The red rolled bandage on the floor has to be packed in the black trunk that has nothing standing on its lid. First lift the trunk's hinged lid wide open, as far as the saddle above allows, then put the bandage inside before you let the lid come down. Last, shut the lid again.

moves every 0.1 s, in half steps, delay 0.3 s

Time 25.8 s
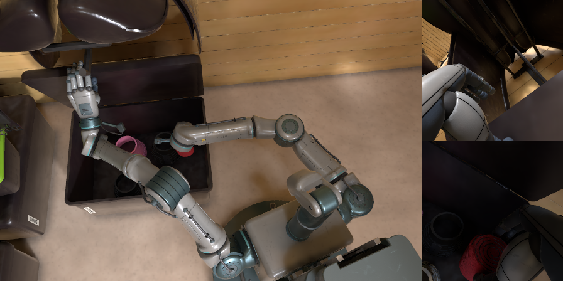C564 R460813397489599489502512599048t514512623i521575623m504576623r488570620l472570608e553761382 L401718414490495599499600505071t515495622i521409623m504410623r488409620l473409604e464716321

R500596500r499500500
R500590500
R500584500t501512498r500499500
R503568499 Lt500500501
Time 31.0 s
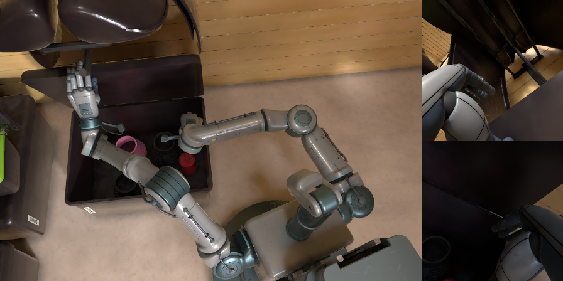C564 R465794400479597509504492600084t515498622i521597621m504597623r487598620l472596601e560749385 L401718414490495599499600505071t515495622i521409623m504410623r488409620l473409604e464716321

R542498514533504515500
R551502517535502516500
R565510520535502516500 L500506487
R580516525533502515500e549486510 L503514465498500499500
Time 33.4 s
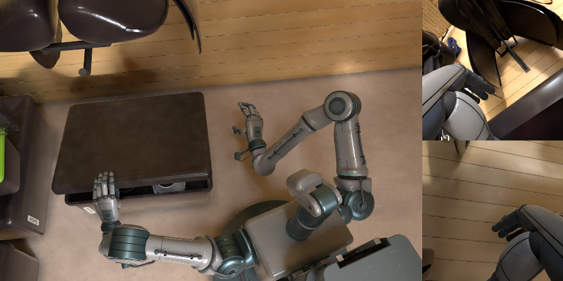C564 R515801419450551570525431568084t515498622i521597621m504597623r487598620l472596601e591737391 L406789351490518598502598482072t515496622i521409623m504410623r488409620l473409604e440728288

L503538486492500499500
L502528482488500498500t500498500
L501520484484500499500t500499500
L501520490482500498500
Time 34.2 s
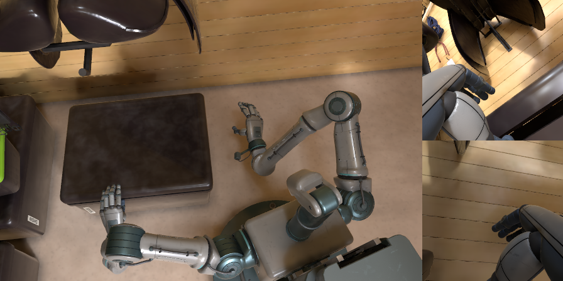C564 R515801419450551570526431568084t515498622i521597621m504597623r487598620l472596601e591737391 L407808346491538592504593462068t516493622i521409623m504410623r488409620l473409604e436735290

Re507506504 L500526500
L500524500
L500526500i500502500
L500528500m500504500
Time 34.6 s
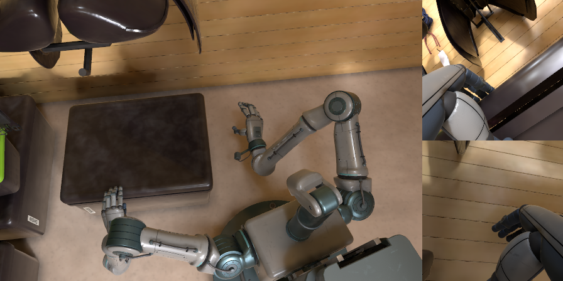C564 R515801419450551570525431568084t515498622i521597621m504597623r487598620l472596601e591737391 L407814346491545589505589455072t515495622i521409622m504408623r488409620l473409604e436736295

L502524501i499505501
Li499506501m500506500r500503500
Lm500507500
Li500507501m500508500r500504500
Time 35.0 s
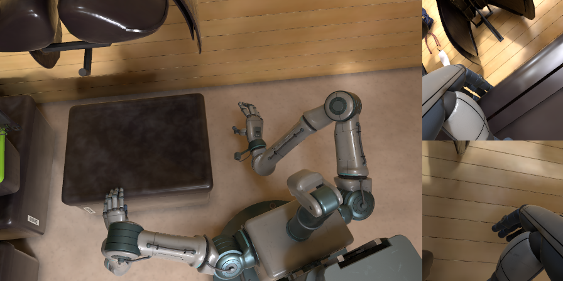C564 R515801419450551570526431568084t515498622i521597621m504597623r487598620l472596601e592738391 L407819345491544589504590456074t515495622i521406622m504406623r488407619l473409604e434741293

Rt500498500i500501500m500502500r500502500l500501499 Lt500502500i500506501m500507500r500503500l500499499
Rt500492500i500507498m500508500r500508500l500505497 L501498498t500514500i500494498m500493501r500489501l499490495
L501482492t500514500i500491497m500490501r500486500
L502458482i500490497m500489501
L503438472m500494500r500496499l500497498
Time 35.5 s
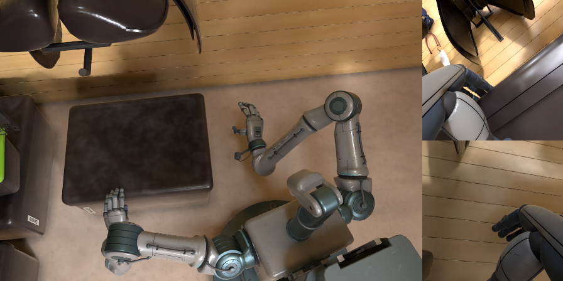C564 R515801419450551570526431568086t515497622i521598621m504598623r487599620l472597601e592738391 L407819345491544589504590456075t515496622i521406622m504406622r487407619l473408603e433741293

L505432461
L506434451
L506438445
L504442444i500501500
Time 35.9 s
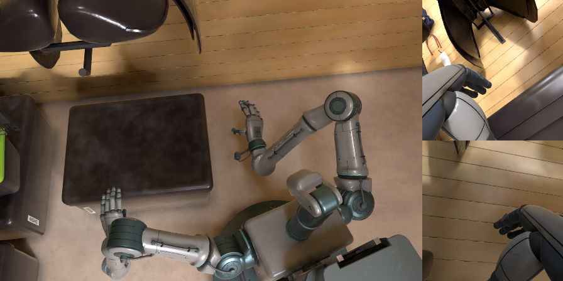C564 R515801419450551570526431568093t515490622i521604619m504605623r487606620l472601599e592738391 L407809340491545589505589455093t515509622i521396619m504395623r487394619l472399599e437734294

L505452455
L505466468
L500480481
L499492491
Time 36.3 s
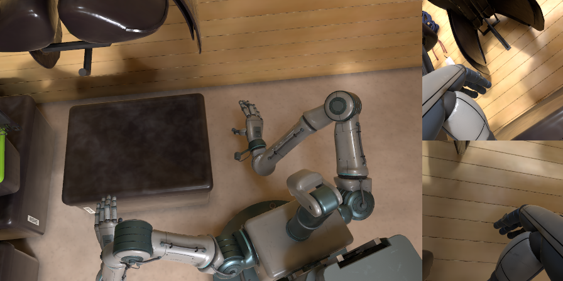C564 R515801419450551570526431568093t515490622i521604619m504605623r487606620l472601599e592738391 L409796328490546589505589455093t515509622i521396619m504395623r487394619l472398598e444723290

hold
hold
hold
hold
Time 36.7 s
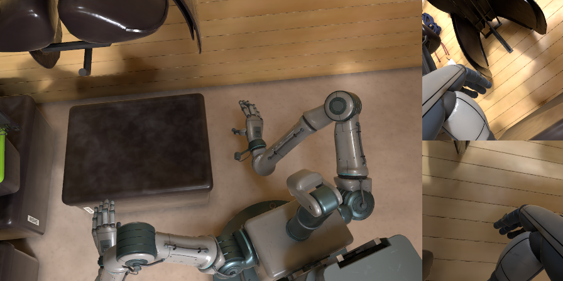C564 R515801419450551570525431568093t515490622i521604619m504605623r487606620l472601599e592738391 L409792325491545589505589455093t515509622i521397619m504395623r487394619l472398598e447720287

hold
hold
hold
hold
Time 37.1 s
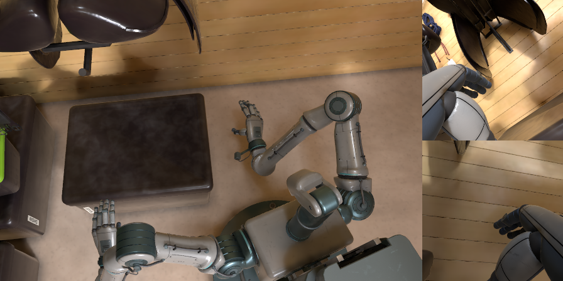C564 R515801419450551570526431568093t515490622i521604619m504605623r487606620l472601599e592738391 L409792325491545589505589455093t515509622i521397619m504395623r487394619l472398598e446720287

hold
hold
hold
hold
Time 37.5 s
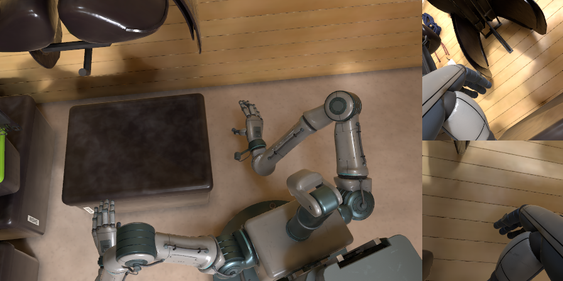C564 R515801419450551570526431568093t515490622i521604619m504605623r487606620l472601599e592738391 L409792325491545589505589455093t515509622i521397619m504395623r487394619l472398598e446720287

done
